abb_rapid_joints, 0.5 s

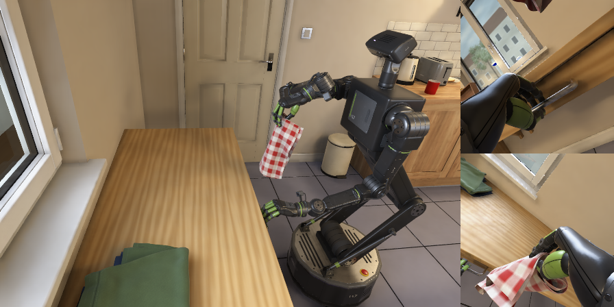R joints 83 1 -62 104 31 -116 73, 481 61 1093, 24 0 -97, 97 -2 24, 0, tips 11 46 121, 23 54 125, 3 59 126, -13 51 122, -28 51 109. L joints -2 -9 9 85 112 -11 -120, 549 197 727, 77 -2 -64, -64 0 -77, 6, tips 16 -38 122, 26 -58 125, 5 -59 124, -13 -59 121, -28 -58 109. Torso joints 392. Base. Camera 883 1080 1574, -17 -85 -51, -99 16 5
T_ROB_R: MoveAbsJ [82.6,1.5,-62.2,103.8,31.1,-115.6,73.2], vmax, fine, tool0;
T_ROB_R: g_MoveTo 0.0;
T_ROB_R: Set_thumb [11.1,46.1,121.5];
T_ROB_R: Set_index [23.1,53.9,125.2];
T_ROB_R: Set_middle [3.0,58.7,125.9];
T_ROB_R: Set_ring [-13.0,50.5,122.4];
T_ROB_R: Set_little [-27.7,51.4,109.3];
T_ROB_L: MoveAbsJ [-2.2,-8.6,9.3,85.2,111.6,-10.9,-120.4], vmax, fine, tool0;
T_ROB_L: g_MoveTo 5.7;
T_ROB_L: Set_thumb [16.3,-37.7,122.4];
T_ROB_L: Set_index [25.6,-57.9,124.6];
T_ROB_L: Set_middle [4.8,-59.0,124.2];
T_ROB_L: Set_ring [-12.9,-59.3,121.4];
T_ROB_L: Set_little [-27.7,-58.4,109.3];
Set_torso [392.5];
Set_base [0.0,0.0,0.0];

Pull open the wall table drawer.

T_ROB_R: MoveAbsJ [82.7,1.4,-62.2,103.9,31.2,-115.7,73.3], vmax, fine, tool0;
T_ROB_R: Set_thumb [19.9,77.0,102.2];
T_ROB_R: Set_index [19.0,33.4,115.1];
T_ROB_R: Set_middle [4.5,44.7,119.5];
T_ROB_R: Set_ring [-12.8,49.5,122.0];
T_ROB_R: Set_little [-27.6,51.4,109.3];
T_ROB_L: MoveAbsJ [-6.6,-7.1,7.0,89.3,117.4,-9.4,-124.1], vmax, fine, tool0;
T_ROB_L: g_MoveTo 0.0;
T_ROB_L: Set_thumb [20.5,-70.4,104.6];
T_ROB_L: Set_index [19.5,-36.2,113.4];
T_ROB_L: Set_middle [4.2,-51.6,120.6];
T_ROB_L: Set_ring [-12.5,-54.6,119.7];
T_ROB_L: Set_little [-27.4,-58.7,109.3];
Set_base [0.1,-0.3,0.0];
